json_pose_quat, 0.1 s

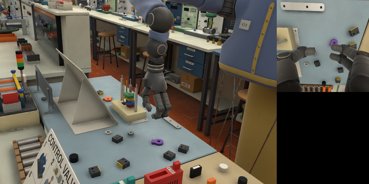R 679 12 104, -1 -1 -100, 4 100 -1, 41, tips 0 -32 158, 15 31 160, -15 32 160. Base. Camera 1208 801 567, -47 -80 -37, -87 49 3
{"arm": {"position": [0.679, 0.012, 0.104], "rotation": [0.006, -0.019, -1.000, 0.006], "gripper": 0.041, "thumb": [0.000, -0.032, 0.158], "index": [0.015, 0.031, 0.160], "middle": [-0.015, 0.032, 0.160]}, "base": [0.000, 0.000, 0.000]}

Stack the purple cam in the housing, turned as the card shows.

{"arm": {"position": [0.679, 0.044, 0.078], "rotation": [0.003, -0.158, -0.988, 0.001], "thumb": [0.000, -0.032, 0.159], "index": [0.015, 0.032, 0.160], "middle": [-0.015, 0.031, 0.160]}}
